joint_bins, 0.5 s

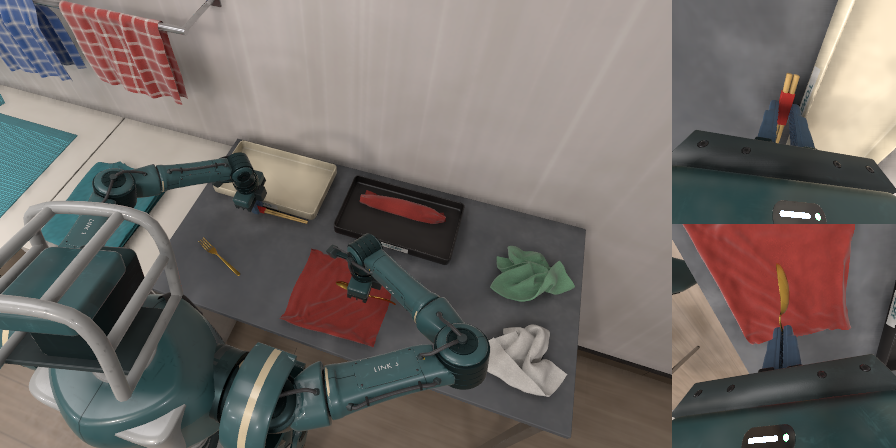R joints 100 61 -114 116 -93 74 -36, 400 -272 97, 0 -1 -100, 100 -1 0, 2. L joints 85 18 -106 62 90 -67 135, 593 124 39, 11 0 -99, 99 0 11, 16. Torso joints 444. Base. Camera -61 -393 1122, 52 21 -83, 34 -94 -3

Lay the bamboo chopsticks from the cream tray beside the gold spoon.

128 128 128 128 128 128 128 0 142 134 126 142 135 121 132 25 128 128 128 128
